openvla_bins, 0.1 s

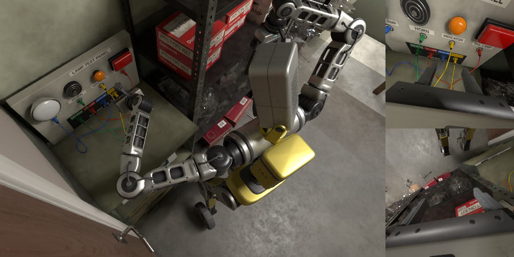R 265 -293 934, -10 45 89, -84 44 -32, 110. L -312 -135 1022, -63 -24 74, 68 -63 38, 60. Base. Camera 1094, 7 -46 -89

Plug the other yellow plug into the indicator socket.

128 128 128 128 128 128 255 128 128 128 128 128 128 138 128 128 128
